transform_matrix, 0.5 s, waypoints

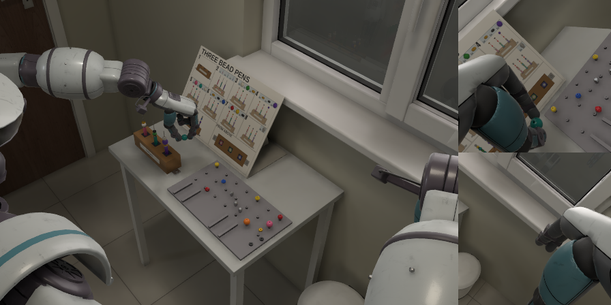R 594 -582 1175, -1 0 -100, 100 0 -1, 119, tips 21 -14 152, 30 130 154, 6 130 155. L 754 179 890, 4 -2 -100, -82 57 -4, 5, tips 22 -40 153, 24 -75 155, 9 -55 79. Base. Camera -16 -640 1823, 57 47 -67, 64 -77 0
right matrix: 0.000 1.000 -0.007 0.594 1.000 0.000 0.003 -0.582 0.003 -0.007 -1.000 1.175; gripper: 0.119; thumb: 0.021 -0.014 0.152; index: 0.030 0.130 0.154; middle: 0.006 0.130 0.155
left matrix: -0.573 -0.818 0.037 0.754 -0.819 0.573 -0.020 0.179 -0.005 -0.042 -0.999 0.890; gripper: 0.005; thumb: 0.022 -0.040 0.153; index: 0.024 -0.075 0.155; middle: 0.009 -0.055 0.079
base: 0.000 0.000 0.000

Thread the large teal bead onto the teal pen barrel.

right matrix: 0.000 1.000 -0.008 0.594 1.000 0.000 0.001 -0.582 0.001 -0.008 -1.000 1.175
left matrix: -0.487 -0.873 0.037 0.757 -0.873 0.487 -0.008 0.330 -0.011 -0.036 -0.999 0.911; gripper: 0.000; thumb: 0.023 -0.047 0.151; index: 0.025 -0.067 0.152
